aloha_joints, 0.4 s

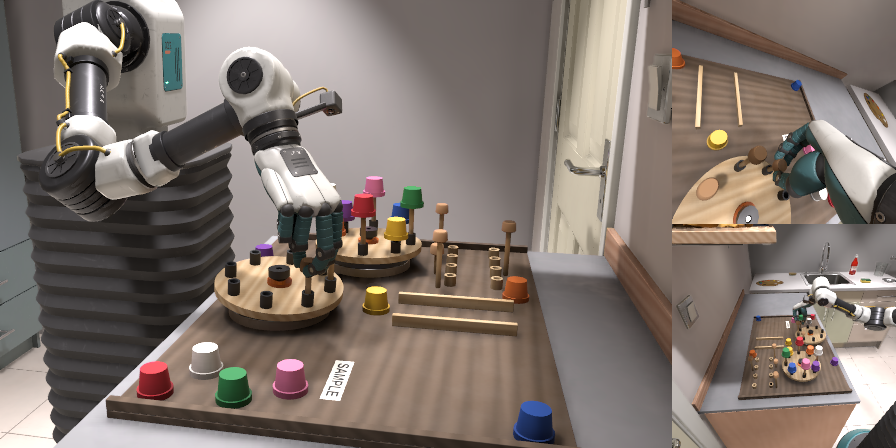R joints 25 48 95 28 -93 39, 482 -531 97, -7 7 -99, 76 -64 -10, 11, tips 13 31 125, 23 58 125, 6 57 125, -10 43 56, -22 42 51. Torso joints 365. Base. Camera 664 -1267 350, -19 95 -26, 98 20 0
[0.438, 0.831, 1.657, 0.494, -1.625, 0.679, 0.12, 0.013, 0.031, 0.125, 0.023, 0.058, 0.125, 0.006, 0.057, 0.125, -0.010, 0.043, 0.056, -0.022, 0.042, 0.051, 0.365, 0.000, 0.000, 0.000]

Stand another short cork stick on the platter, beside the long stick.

[0.412, 0.825, 1.649, 0.491, -1.602, 0.684, 0.00, 0.018, 0.056, 0.115, 0.021, 0.044, 0.119, 0.006, 0.049, 0.121, -0.010, 0.042, 0.056, -0.021, 0.041, 0.051, 0.365, 0.000, 0.000, 0.000]
